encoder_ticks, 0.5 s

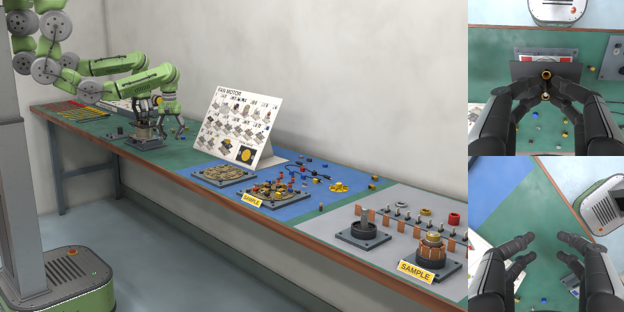R joints 24 -19 67 57 130 134 -35, 444 -359 108, -1 0 -100, -78 62 1, 34, tips 19 -25 147, 18 25 147, -18 25 147, -18 -25 147. L joints -36 -1 76 23 40 -120 -13, 469 -83 134, 1 1 -100, 0 100 1, 14, tips 18 15 146, 18 -15 145, -18 -15 146, -18 15 146. Torso joints 753. Base. Camera -586 -2053 641, 60 74 -30, 78 -63 -2
2319,1828,2815,2699,3530,3571,1650,34,19,-25,147,18,25,147,-18,25,147,-18,-25,147,1636,2038,2911,2306,2506,680,1904,14,18,15,146,18,-15,145,-18,-15,146,-18,15,146,753,0,0,2048

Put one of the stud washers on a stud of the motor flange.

2319,1829,2815,2699,3530,3571,1650,34,19,-25,147,18,25,147,-18,25,147,-18,-25,147,1637,2047,2977,2276,2550,607,1946,19,18,17,146,18,-17,146,-18,-17,147,-18,17,146,753,0,0,2048
